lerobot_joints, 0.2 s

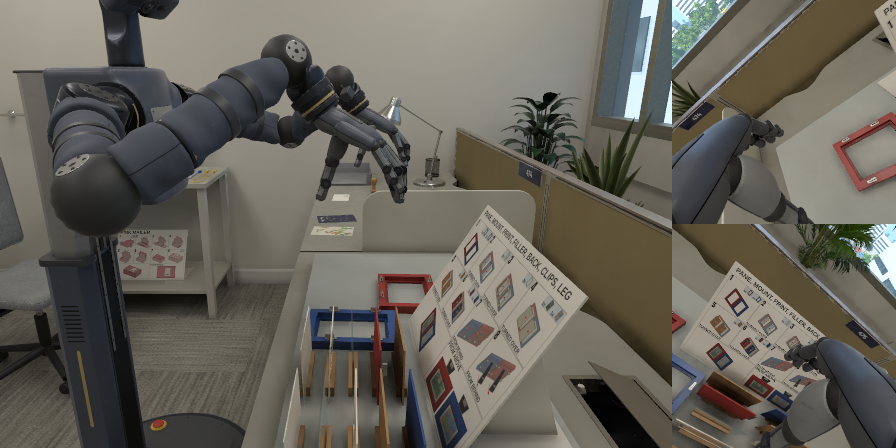R joints 62 63 -38 116 -116 91 -140, 524 -316 369, 0 0 -100, 100 0 0, 96, tips 15 -12 123, 21 106 124, 4 106 125, -13 107 122, -28 104 102. L joints 70 33 -53 103 46 -98 51, 594 143 339, 0 0 -100, -100 0 0, 96, tips 15 12 123, 21 -106 124, 4 -106 125, -13 -107 122, -28 -104 102. Torso joints 726. Base. Camera 499 -1045 541, -2 96 -29, 100 1 -1
{"right_j1.pos": 62.0, "right_j2.pos": 63.4, "right_j3.pos": -38.5, "right_j4.pos": 115.7, "right_j5.pos": -116.1, "right_j6.pos": 91.1, "right_j7.pos": -140.3, "right_grip.pos": 100, "right_thumb_x.pos": 14.9, "right_thumb_y.pos": -12.0, "right_thumb_z.pos": 123.1, "right_index_x.pos": 21.1, "right_index_y.pos": 105.6, "right_index_z.pos": 124.2, "right_middle_x.pos": 3.9, "right_middle_y.pos": 106.3, "right_middle_z.pos": 125.3, "right_ring_x.pos": -12.6, "right_ring_y.pos": 106.7, "right_ring_z.pos": 121.6, "right_little_x.pos": -28.2, "right_little_y.pos": 104.4, "right_little_z.pos": 102.2, "left_j1.pos": 70.1, "left_j2.pos": 32.8, "left_j3.pos": -52.7, "left_j4.pos": 103.2, "left_j5.pos": 45.7, "left_j6.pos": -97.6, "left_j7.pos": 51.4, "left_grip.pos": 100, "left_thumb_x.pos": 15.1, "left_thumb_y.pos": 12.0, "left_thumb_z.pos": 123.1, "left_index_x.pos": 21.1, "left_index_y.pos": -105.7, "left_index_z.pos": 124.2, "left_middle_x.pos": 4.0, "left_middle_y.pos": -106.2, "left_middle_z.pos": 125.3, "left_ring_x.pos": -12.5, "left_ring_y.pos": -106.9, "left_ring_z.pos": 121.5, "left_little_x.pos": -28.1, "left_little_y.pos": -104.4, "left_little_z.pos": 102.2, "t1.pos": 726.3, "forward.pos": 0.0, "left.pos": 0.0, "turn_left.pos": 0.0}

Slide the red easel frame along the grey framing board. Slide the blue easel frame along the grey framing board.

{"right_j1.pos": 62.1, "right_j2.pos": 63.1, "right_j3.pos": -38.6, "right_j4.pos": 115.8, "right_j5.pos": -116.4, "right_j6.pos": 91.3, "right_j7.pos": -140.0, "right_grip.pos": 100, "right_thumb_x.pos": 14.9, "right_thumb_y.pos": -12.0, "right_thumb_z.pos": 123.1, "right_index_x.pos": 21.1, "right_index_y.pos": 105.6, "right_index_z.pos": 124.2, "right_middle_x.pos": 3.9, "right_middle_y.pos": 106.3, "right_middle_z.pos": 125.3, "right_ring_x.pos": -12.6, "right_ring_y.pos": 106.7, "right_ring_z.pos": 121.6, "right_little_x.pos": -28.2, "right_little_y.pos": 104.3, "right_little_z.pos": 102.2, "left_j1.pos": 69.9, "left_j2.pos": 33.0, "left_j3.pos": -52.6, "left_j4.pos": 103.4, "left_j5.pos": 45.8, "left_j6.pos": -97.5, "left_j7.pos": 51.4, "left_grip.pos": 100, "left_thumb_x.pos": 15.1, "left_thumb_y.pos": 12.0, "left_thumb_z.pos": 123.1, "left_index_x.pos": 21.1, "left_index_y.pos": -105.7, "left_index_z.pos": 124.2, "left_middle_x.pos": 4.0, "left_middle_y.pos": -106.2, "left_middle_z.pos": 125.3, "left_ring_x.pos": -12.5, "left_ring_y.pos": -106.9, "left_ring_z.pos": 121.5, "left_little_x.pos": -28.1, "left_little_y.pos": -104.4, "left_little_z.pos": 102.2, "t1.pos": 726.3, "forward.pos": 0.0, "left.pos": 0.0, "turn_left.pos": -3.0}
